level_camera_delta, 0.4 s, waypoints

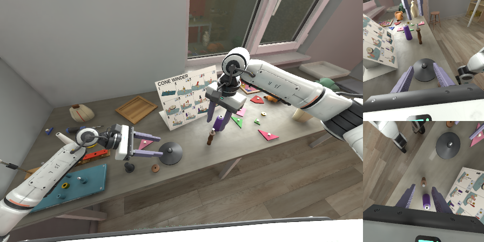R 148 403 338, 0 100 -1, -68 1 73, 56. L -105 486 272, 79 59 19, 23 0 -97, 67. Base. Camera 1351, 0 75 66, 100 0 0

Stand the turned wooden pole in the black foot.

R499611500501499500500 L520562503499501500500 B500500500
